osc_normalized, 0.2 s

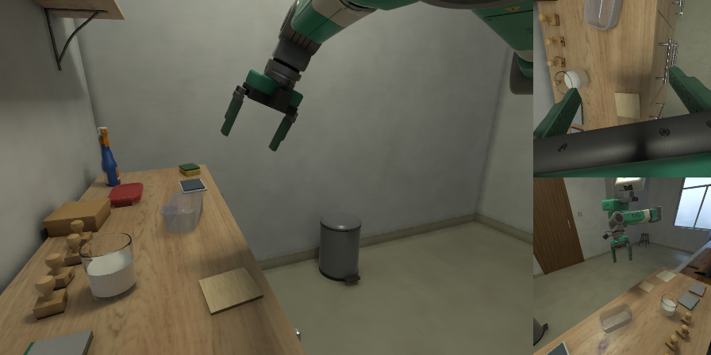R 405 -285 241, 43 -21 -88, -90 -22 -38, 110. Base. Camera 563 281 334, -30 -91 -29, -95 32 -3

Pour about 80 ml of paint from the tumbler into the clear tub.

[0.217, 0.117, -0.111, -0.134, -0.021, 0.188, -1.00, 0.000, 0.000, 0.000]
